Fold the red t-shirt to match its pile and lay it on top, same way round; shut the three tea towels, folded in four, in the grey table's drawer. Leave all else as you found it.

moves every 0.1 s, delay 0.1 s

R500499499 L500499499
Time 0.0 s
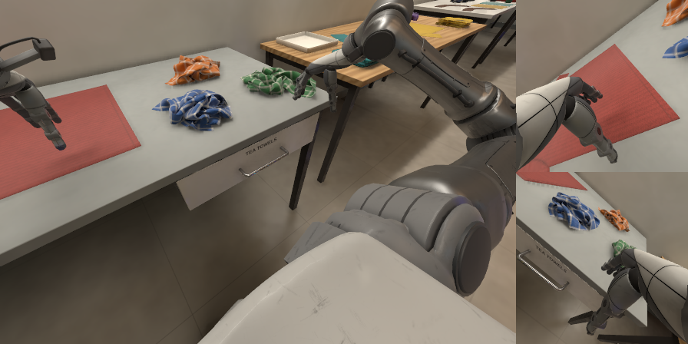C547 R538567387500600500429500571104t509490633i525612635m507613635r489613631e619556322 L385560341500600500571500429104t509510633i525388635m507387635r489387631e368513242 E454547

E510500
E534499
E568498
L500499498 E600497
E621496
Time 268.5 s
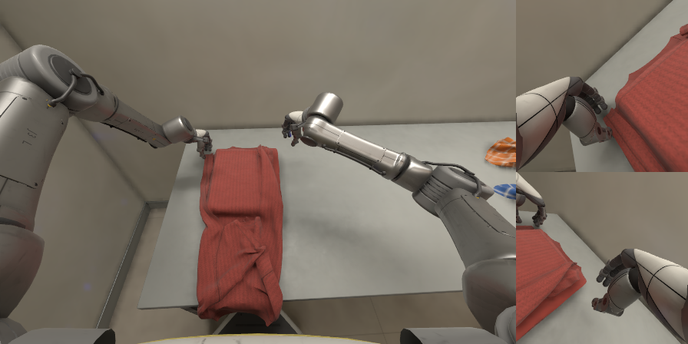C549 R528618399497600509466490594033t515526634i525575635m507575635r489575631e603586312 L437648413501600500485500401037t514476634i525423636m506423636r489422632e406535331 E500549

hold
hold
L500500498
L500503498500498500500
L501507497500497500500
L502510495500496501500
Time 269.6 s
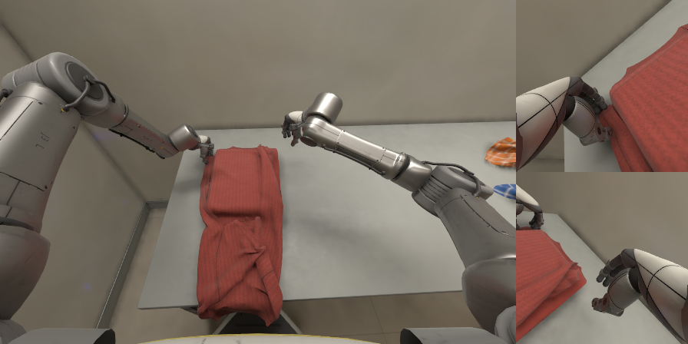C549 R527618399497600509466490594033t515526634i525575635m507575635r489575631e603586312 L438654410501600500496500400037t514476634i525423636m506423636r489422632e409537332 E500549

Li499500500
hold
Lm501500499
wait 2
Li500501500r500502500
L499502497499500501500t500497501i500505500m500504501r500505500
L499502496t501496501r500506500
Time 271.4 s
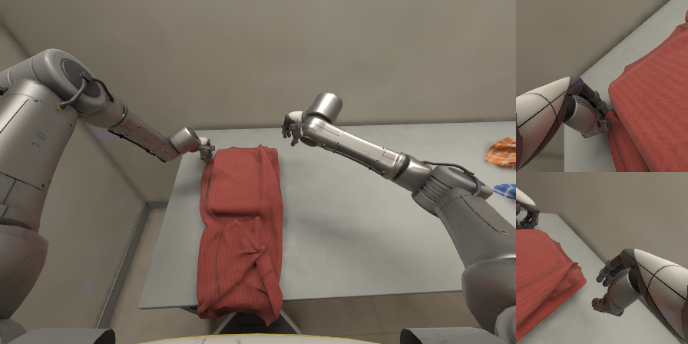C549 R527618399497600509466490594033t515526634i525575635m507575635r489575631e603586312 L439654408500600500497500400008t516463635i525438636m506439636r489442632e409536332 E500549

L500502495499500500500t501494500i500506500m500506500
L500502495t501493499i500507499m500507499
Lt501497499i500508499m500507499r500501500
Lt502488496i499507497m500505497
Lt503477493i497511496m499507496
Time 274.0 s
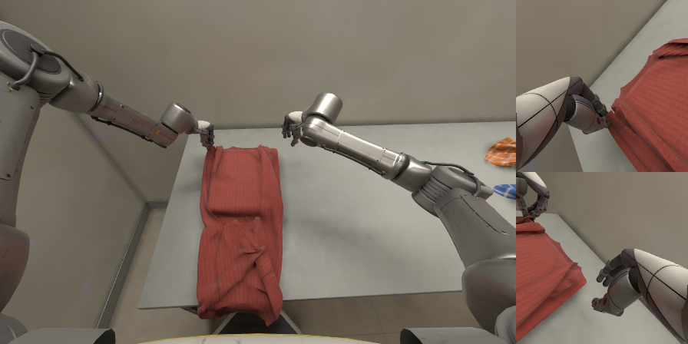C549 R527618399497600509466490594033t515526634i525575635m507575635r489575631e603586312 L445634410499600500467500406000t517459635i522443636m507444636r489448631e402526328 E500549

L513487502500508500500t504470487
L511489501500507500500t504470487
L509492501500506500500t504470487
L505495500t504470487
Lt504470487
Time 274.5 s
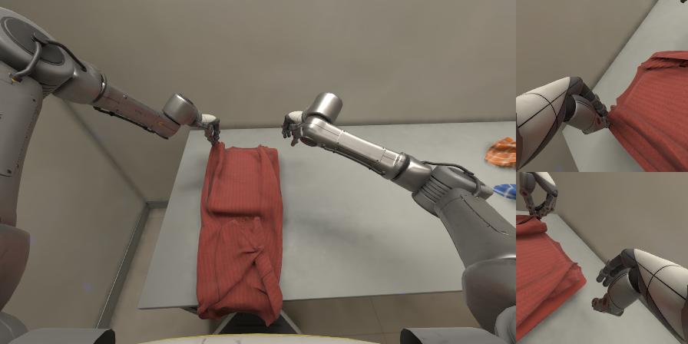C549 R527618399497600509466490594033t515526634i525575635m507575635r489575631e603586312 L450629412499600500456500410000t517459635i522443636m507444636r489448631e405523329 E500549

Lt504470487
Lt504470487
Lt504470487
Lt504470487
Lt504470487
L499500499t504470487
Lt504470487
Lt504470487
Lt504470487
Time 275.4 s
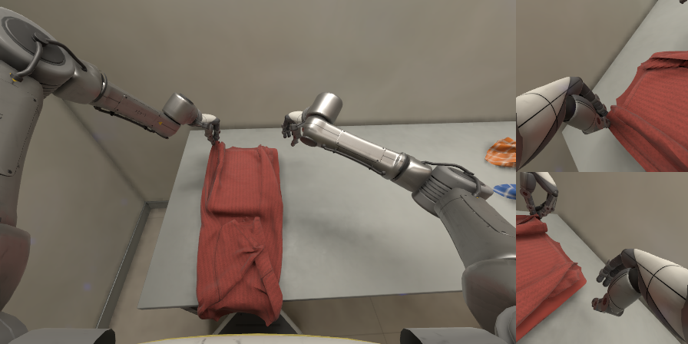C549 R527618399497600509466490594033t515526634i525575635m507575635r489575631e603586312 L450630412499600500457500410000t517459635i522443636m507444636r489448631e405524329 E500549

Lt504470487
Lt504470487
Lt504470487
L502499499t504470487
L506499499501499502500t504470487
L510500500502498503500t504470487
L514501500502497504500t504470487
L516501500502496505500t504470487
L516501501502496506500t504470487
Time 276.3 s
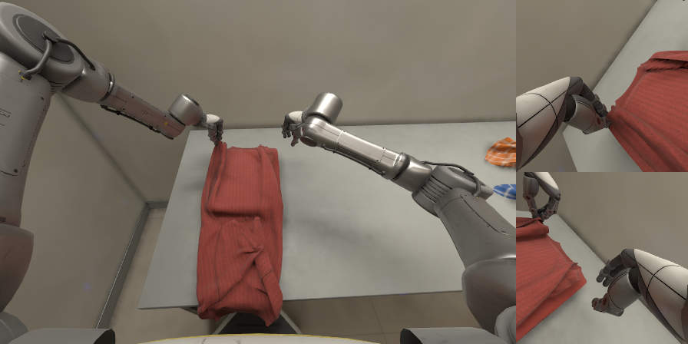C549 R527618399497600509466490594033t515526634i525575635m507575635r489575631e603586312 L454630412495600502460500408000t517459635i522443636m507444636r489448631e412522331 E500549

L515503501502496506500t504470487e525503507
L515503501503497505500t504470487e522505506
L514505499502497506500t504470487e525505506
L513504500502497506500t504470487e527505506
L513506499502497506500t504470487e523508505
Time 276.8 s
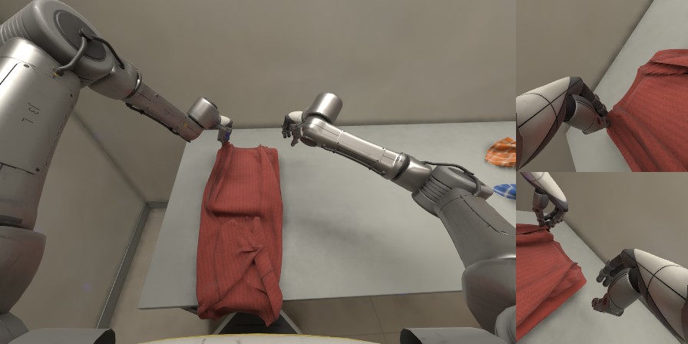C549 R527618399497600509466490594033t515526634i525575635m507575635r489575631e603586312 L462633413484599505466499406000t517459635i522443636m507444636r489448631e424522333 E500549

L513507500503497506500t504470487e522511505
L513509499503497506500t504470487e520514505
L512509500502497506500t504470487e517516504
L511510499502497506500t504470487e516520505
L511511499502497506500t504470487e515521504
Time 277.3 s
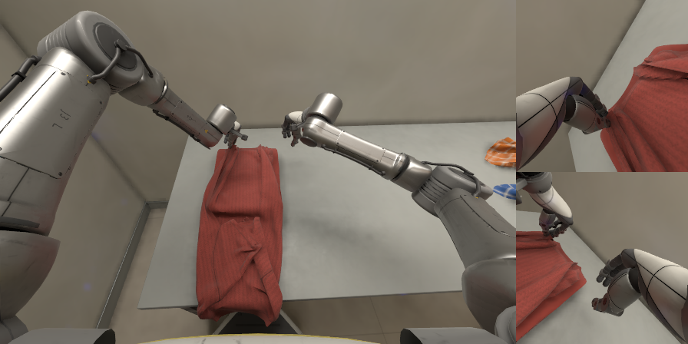C549 R527618399497600509466490594033t515526634i525575635m507575635r489575631e602586312 L467637414475597507471499404000t517459635i522444636m507444636r489448631e431526335 E500549

L509510499502497506500t504470487e512521503
L507508499502498505500t504470487e510520503
L504505499t504470487
Lt504470487
Lt504470487
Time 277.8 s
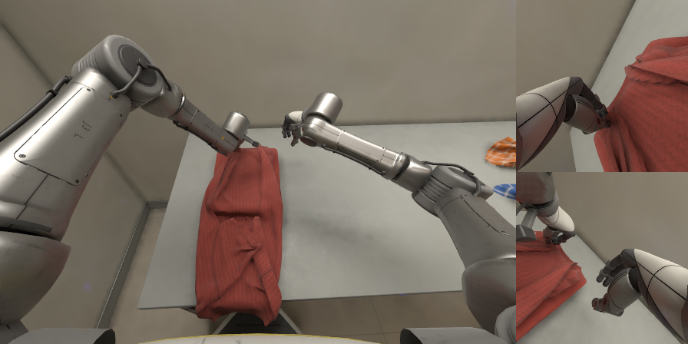C549 R527618399496600509466490594033t515526634i525575635m507575635r489575631e602586312 L472641414466594508475500403000t517459635i522443636m507444636r489448631e436534336 E500549

Lt504470487
Lt504470487
Lt504470487
L499500499t504470487
L497501500t504470487e497509501
L494502501t504470487e494511501
L491503501t504470487e492512501
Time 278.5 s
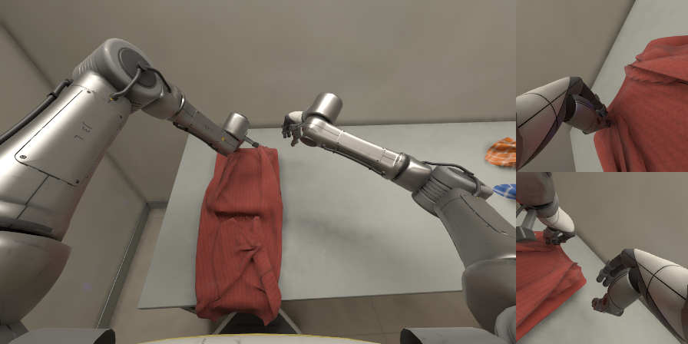C549 R527618399496600509466490594033t515526634i525575635m507575635r489575631e602586312 L471642415466594508475500403000t517459635i522443636m507444636r489448631e434535336 E500549

L490504501t504470487e490512500
L491503501t504470487e492513501
L492504501t504470487e492512500
Lt504470487
Lt504470487
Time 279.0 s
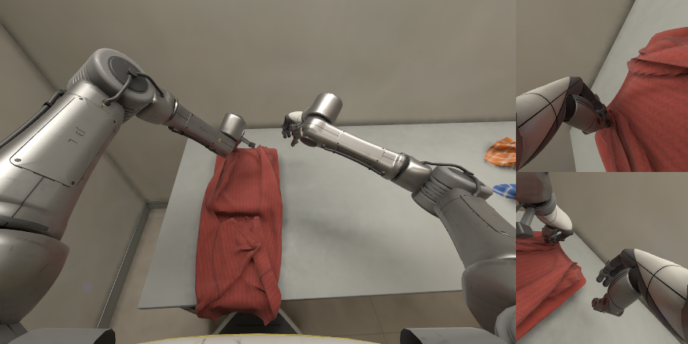C549 R527618400496600509466490593033t515526634i525575635m507575635r489575631e602587312 L468643416467594509475500403000t517459635i522444636m507444636r489448631e429539337 E500549

Lt504470487
Lt504470487
Lt504470487
L499499499500500500500t504470487
Lt504470487
Lt504470487
Lt504470487
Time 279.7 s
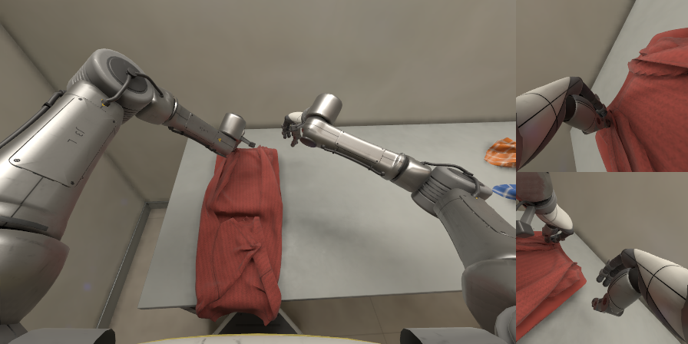C549 R527618399496600509466490594033t515526634i525575635m507575635r489575631e602587312 L468643415467594508475500403000t517459635i522444636m507444636r489448631e429538336 E500549

Lt504470487
L499499499t504470487
R499499499 Lt504470487
Lt504470487
Lt504470487
L499499499t504470487
Lt504470487
Lt504470487
Lt504470487
Lt504470487
Lt503474490i500513495m499507496r500498501
Lt500492496i502499499m499494499r500487502
Lt498512499i502481501m499483500r500474502
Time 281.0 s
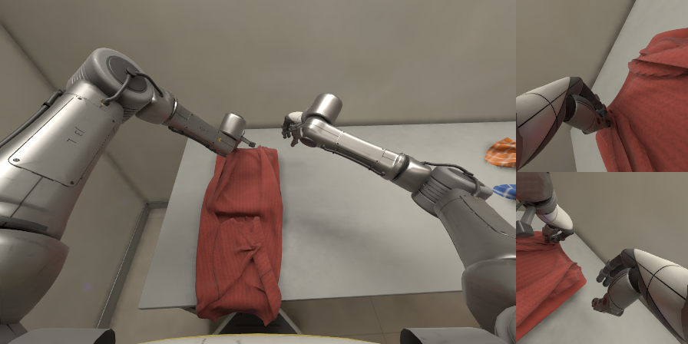C549 R527618399496600509466490594033t515526634i525575635m507575635r489575631e602587312 L468643415467594509475500403000t517459635i524444636m507443636r489447632e429538336 E500549

Lt497520499i500477500m500479499r500475499
Lt496523500i500478499m500483500
Lt498512500i500491499
Lt500503500i500498500m500497500
hold
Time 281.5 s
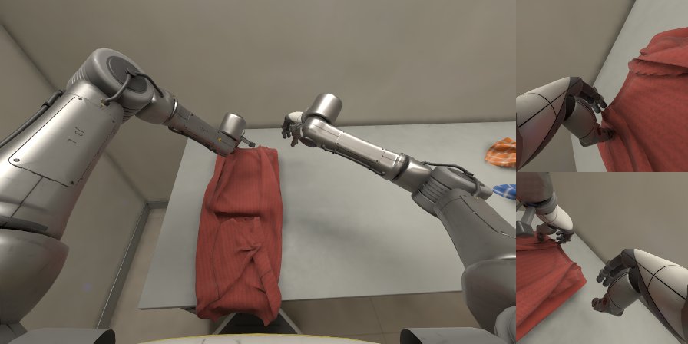C549 R527618399496600509466490594033t515526634i525575635m507575635r489575631e602587312 L468643415467594509475500403045t514480634i525418635m507420636r489419631e429538336 E500549

Li500501500
Li500501500
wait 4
L499494499
L497486499e494499500
L496476500e485496498
L497468499e484494498
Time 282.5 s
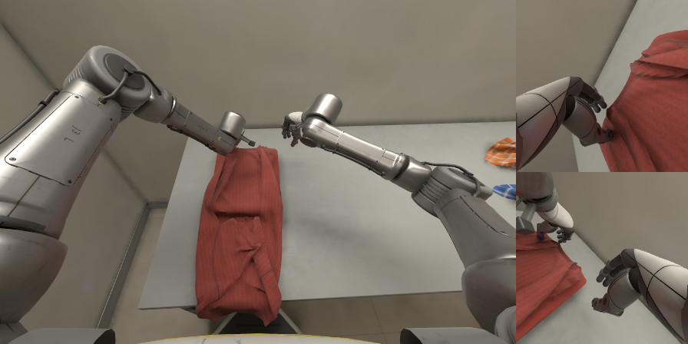C549 R527619399496600509466490594033t515526634i525575635m507575635r489575631e602587311 L468639415466594509475500403043t514479634i525420636m507419636r489419631e425536336 E500549

L497470495499503499500
L496479488498508497500
L493487479497511495500
L489492469497513494500
L486493459497513494500
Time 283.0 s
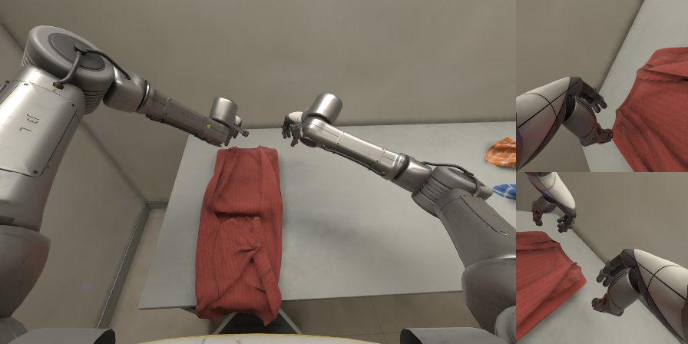C549 R527618399496600509466490594033t515526634i525575635m507575635r489575631e602587312 L466628411471595510465499406043t514479634i525420636m507419636r489419631e415530333 E500549

L484495452497513494500e456490482
L484496449496513495500e455494479
L485497448496514495500e456497477
L486499451495514494500e461499477
L487500455495513495500e469496479
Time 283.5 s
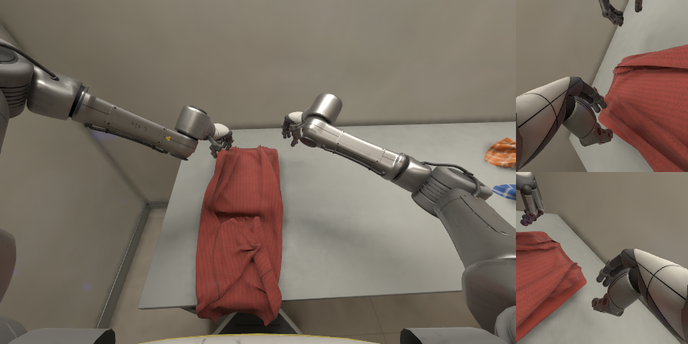C549 R527618399496600509466490593033t515526634i525575635m507575635r489575631e603587312 L459625385484598512441500419043t514479634i525420636m507419636r489419631e386526320 E500549

L488502459495513496500
L490503461495514496500
L491504462494514496500
L491506463494514496500
L492507464495514497500
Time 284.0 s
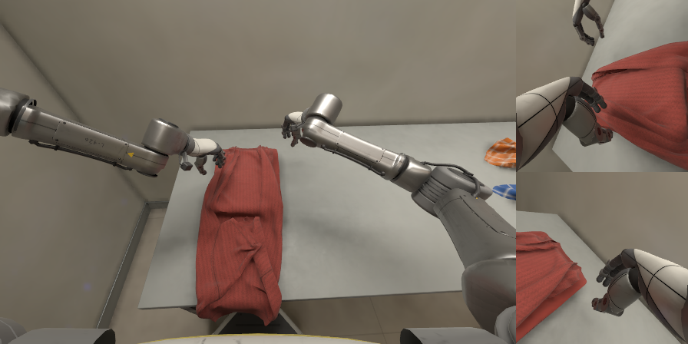C549 R527618399497600509466490593033t515526634i525575635m507575635r489575631e603587312 L454626365493600507423499436043t514479634i525420636m507419636r489419631e373525310 E500549

L492508464495513497500
L493508468495512497500
L494508474496510498500
L497505483497506499500
L499502492498502499500
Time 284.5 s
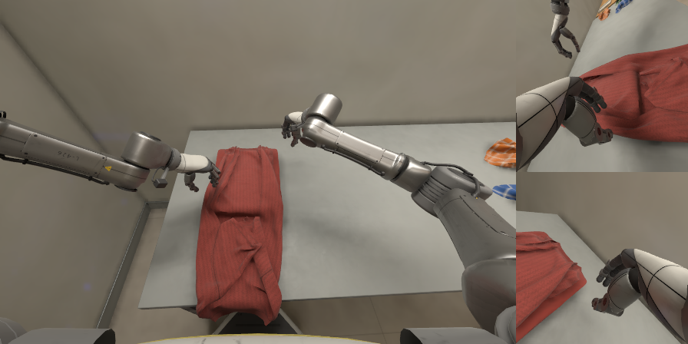C549 R527618400497600509466490594033t515526634i525575635m507575635r489575631e603587312 L450630349499600501411500454043t514479634i525420636m507419636r489419631e368524305 E500549

hold
hold
hold
hold
L504504500
L507509501
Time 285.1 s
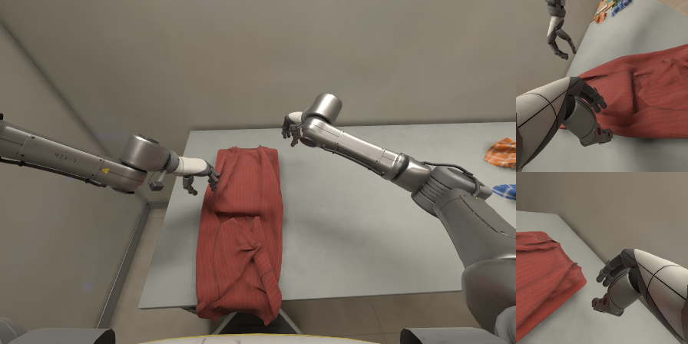C549 R527618400497600509466490594033t515526634i525575635m507575635r489575631e603587312 L450630348500600500411500454043t514479634i525420636m507419636r489419631e368525305 E500549

L509515502
L510518503
L508521502
L506521500
L503518499
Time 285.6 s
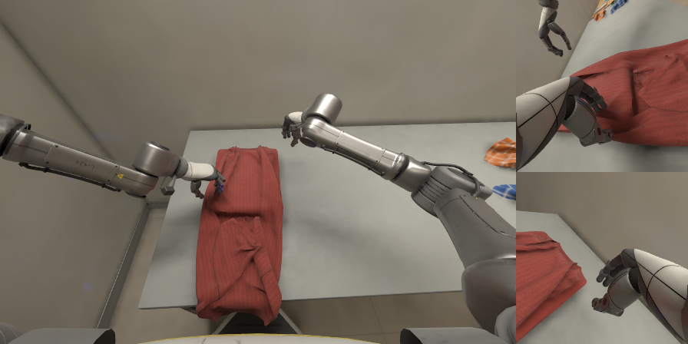C549 R527618399497600509466490594033t515526634i525575635m507575635r489575631e603587312 L454639350499600499411499454043t514479634i525420636m507419636r489419631e370533309 E500549

L501513499
L500507499
hold
hold
hold
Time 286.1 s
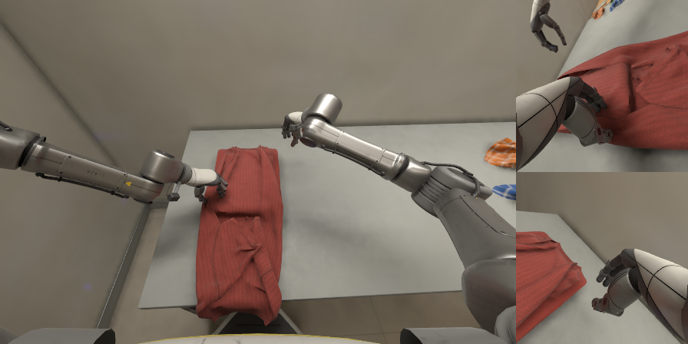C549 R527618400497600509466490594033t515526634i525575635m507575635r489575631e603587312 L455644350500600500411500455043t514479634i525420636m507420635r489419631e370540310 E500549

Lt501497500i500504500m500503500r500503500
Lt501495500i500506500m500504500r500505500
Li500506500m500504500r500505500
Lt501496500i500506499m500504500r500505500
Lt501496500i500506499m500504500r500505500
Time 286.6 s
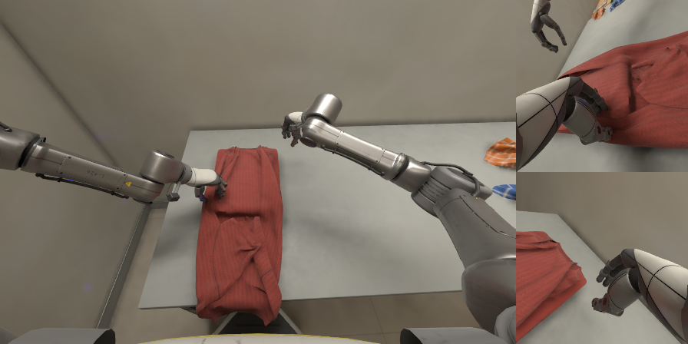C549 R527618400497600509466490594033t515526634i525575635m507575635r489575631e603587312 L455644350500600500411500454034t514475634i525426636m507424635r489425631e370540310 E500549

Lt501496500i500506500m500504501r500505500
Lt501495500m500504500r500505500
Lt501495500i500505500m500505500r500505500
Lt501495500i500506500m500505500r500505500
Lt501495500i500506500m500504500r500505500
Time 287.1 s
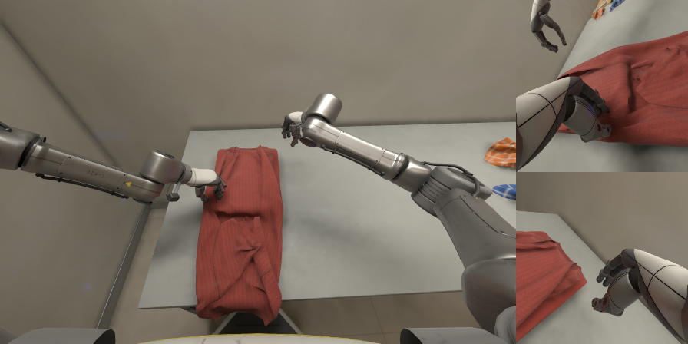C549 R527618400497600509466490594033t515526634i525575635m507575635r489575631e603587312 L455645350500600500411500455023t515470634i525432636m507429635r489432631e370540310 E500549

Lt501495500i499507499m500505500r500505500
Lt501495500i499508499m500505500r500505500
Lt501494500i500507499m500505500r500505500
Lt501493500i500506500m500505500r500505500
Lt501492499i500506500m500505500r500505500
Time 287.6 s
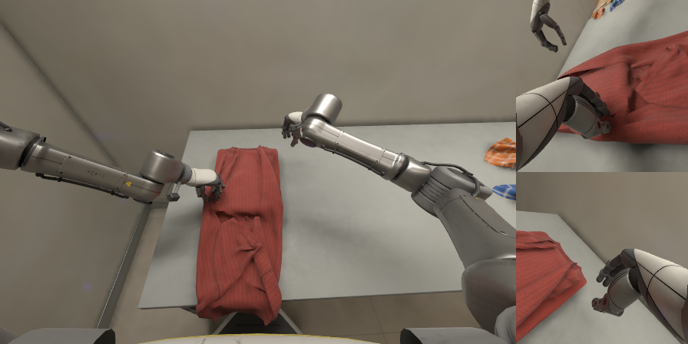C549 R527618400497600509466490594033t515526634i525575635m507575635r489575631e603587312 L455645350500600500411500454010t516465635i525442636m507437635r489441632e370540310 E500549

Lt501497499i500506500m500505500r500506500
Li500506499m500505500r500506500
Lm500506500
Lm500506499
Lm500506500
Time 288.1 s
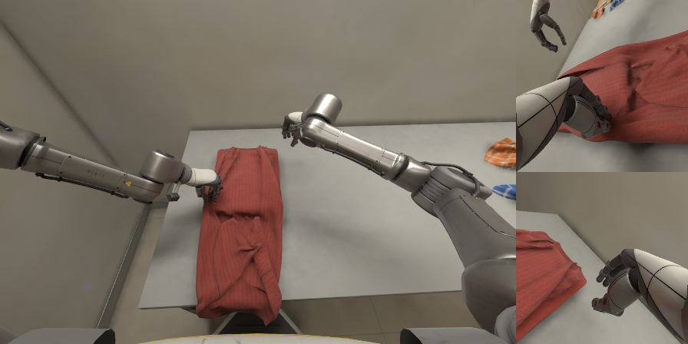C549 R527618400497600509466490594033t515526634i525575635m507575635r489575631e603587312 L455644350499600500411499455003t516465635i525448635m507444636r489448632e370540310 E500549

Lt501490498i499501500m500502499
Lt502480494i497507497m499504497
Lt503472490i496512495m499507496
Lt503471488i496513494m499508496
Lt503471488
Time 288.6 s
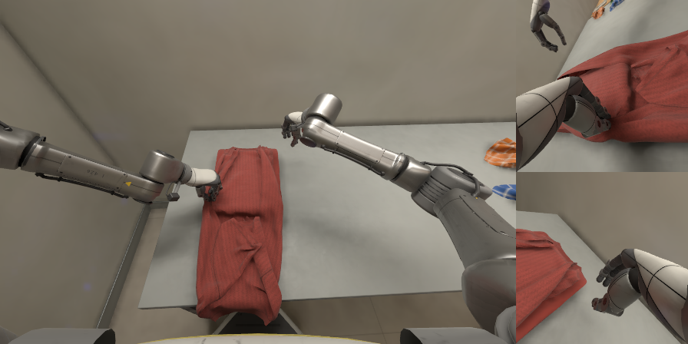C549 R527618400497600509466490594033t515526634i525575635m507575635r489575631e603587312 L455645350499600500411499454000t516462635i525450634m506449634r489449632e370540310 E500549

Lt503471488
Lt503472489i494510495
Lt503472489
Lt503472489
Lt503472489m500506497
Lt503473489
Lt503473489
Lt503472489
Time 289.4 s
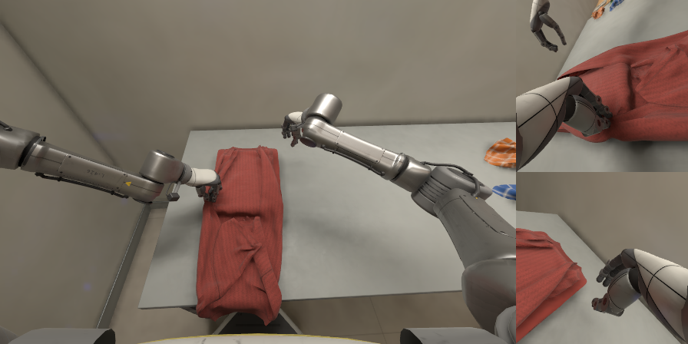C549 R527618400497600509466490594033t515526634i525575635m507575635r489575631e603587312 L455644350499600500411499454000t517460635i528450634m507448635r489449632e370540310 E500549

Lt503472489
Lt503472489
Lt503472489m499507497
Lt503472489
Lt503472488
Lt503472488
Lt503472488
Lt503472488
Lt503472488
Lt503472488
Lt503472488i493512494
Lt503472488
Lt503472488
Lt503472488
L502500500t503472488m499508496
L503495500t503472488
L505490499t503472488
L508488499t503473488
L512488499t503473488
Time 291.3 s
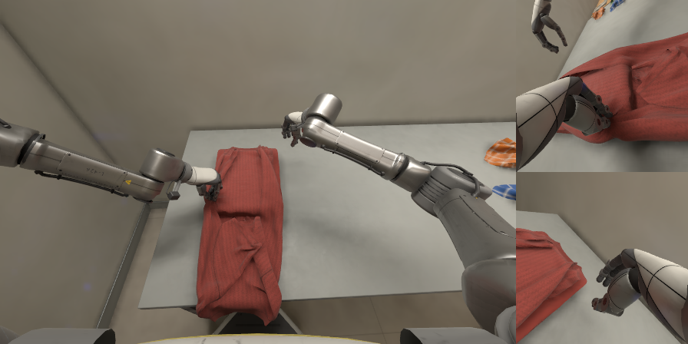C549 R527618399497600509466490594033t515526634i525575635m507575635r489575631e603587312 L456642350499600500411499454000t517459635i528449635m507448635r489449632e371537310 E500549

L515491499t503473488
L516496499t503473488
L519500498t503473488e515502513
L521501497t503473488e515505513
L519502497t503473488
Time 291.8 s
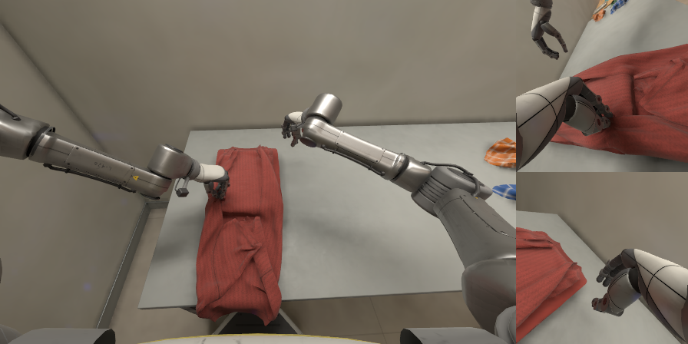C549 R527618399497600509466490594033t515526634i525575635m507575635r489575631e603586312 L464640350499600500411499454000t517459635i528449635m507448635r489449632e377537315 E500549

L514502497t503473488
L508500498t503473488
Lt503473488
Lt503473488
Lt503473488
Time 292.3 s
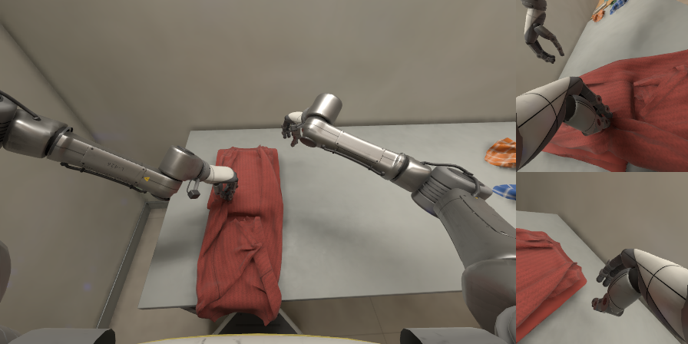C549 R527618399497600509466490594033t515526634i525575635m507575635r489575631e603587312 L469640349499600500411499454000t517459634i528449635m507448635r489449632e379539317 E500549

Lt503473488
L500500499t503473488
L500502499t503473488
L500504499t503473488
L500505498t503473488
L500505498t503473488
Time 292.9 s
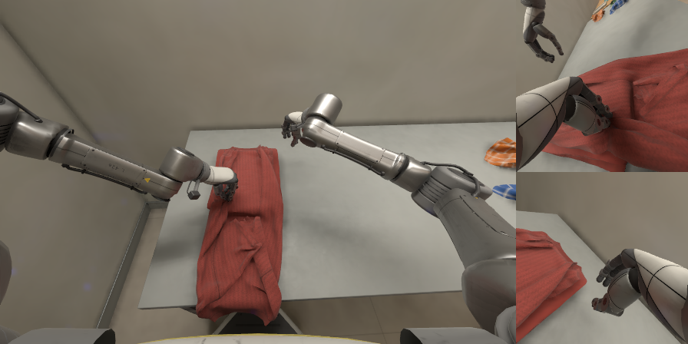C549 R527618399497600509466490594033t515526634i525575635m507575635r489575631e603587312 L469642349500600500411499454000t517459634i528449635m507448635r489449632e379540317 E500549

L500504498t503473488
L500503499t503473488
Lt503473488
Lt503473488
Lt503473488
Lt503473488
Lt502477490i494510495m499505497r500497500
Lt500493496i497497500m499492500r500487501
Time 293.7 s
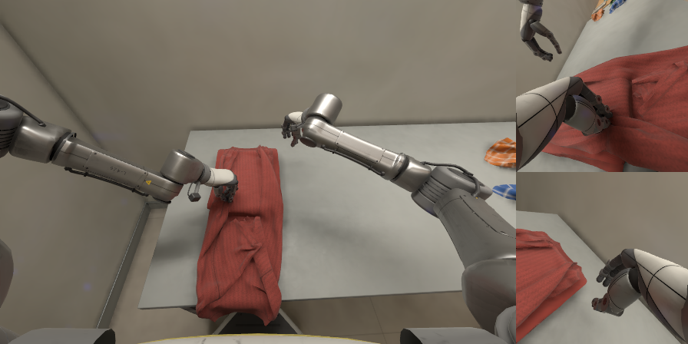C549 R527618399497600509466490594033t515526634i525575635m507575635r489575631e603587312 L469643349500600500411499454000t517459634i528449635m507448635r489449632e378542317 E500549

Lt498512500i498480502m500483501r500477501
Lt497519500i499476501m499478501r500476500
L500499499t496522501i500478500m499483500r500485499
Lt498512500i498488499m500489500
Lt499503500m500495500
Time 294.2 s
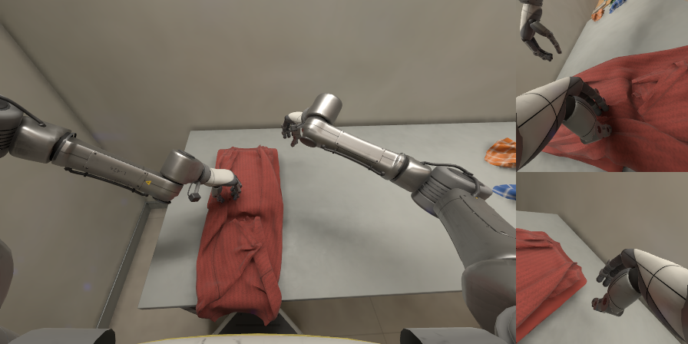C549 R527618399497600509466490594033t515526634i525575635m507575635r489575631e603587312 L469644349500600500411499454038t514477634i527423636m506424635r489421632e378542317 E500549

Lt500499500i499499500
hold
hold
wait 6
L500494499
L500484499
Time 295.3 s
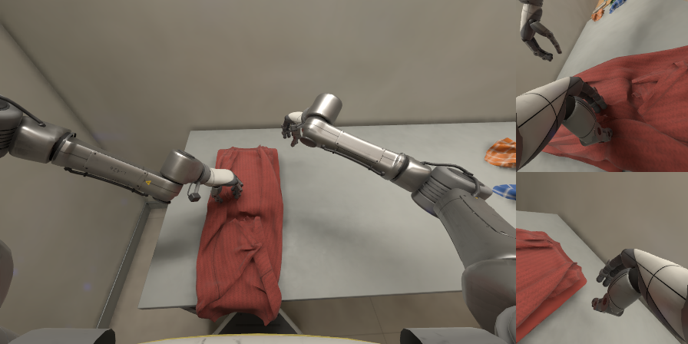C549 R527618399497600509466490594033t515526634i525575635m507575635r489575631e603587312 L469643349500600500411500454041t514478634i525421635m506421635r489420631e378541317 E500549

L500475499
L500470499501498500500
L499471498501495498500
L497476496502491497500
L494481494503488496500
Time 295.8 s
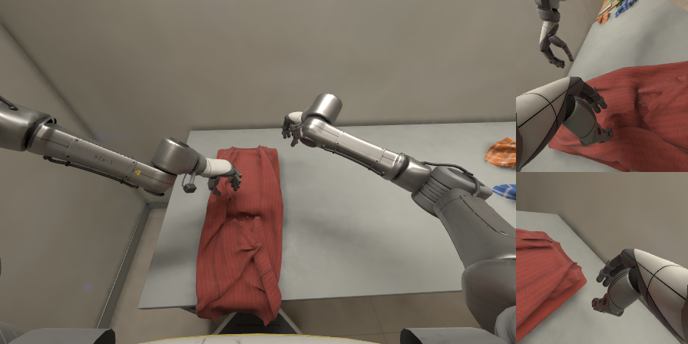C549 R527618399496600509466490594033t515526634i525575635m507575635r489575631e602587312 L468629349502600502415503448041t514478634i525421635m506421635r489420631e374533313 E500549

L491485492503488496500
L488487491503488496500
L487490489504488496500
L487493489504489496500e483512481
L489497491502491497500e487508486
